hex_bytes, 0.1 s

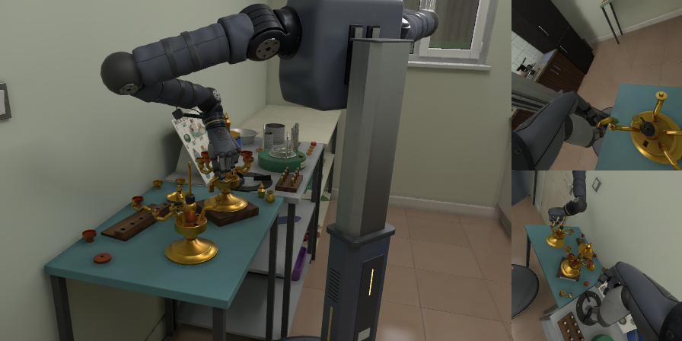R 182 167 1543, 0 100 0, -96 0 -28, 25, tips 15 19 124, 15 74 125, 6 44 74, -10 40 66, -21 40 59. L -92 417 1133, -3 100 6, -54 -7 84, 0, tips 15 -37 124, 16 -58 125, 7 -45 63, -11 -42 56, -22 -41 51. Base. Camera 656, 1 33 94, 100 -3 0

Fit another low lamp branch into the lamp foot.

800800800800800800BF58008008008008008008008008008008008008008008008237E181A8077E18E7FF5800800800800800800800800800800800800800800800800800800
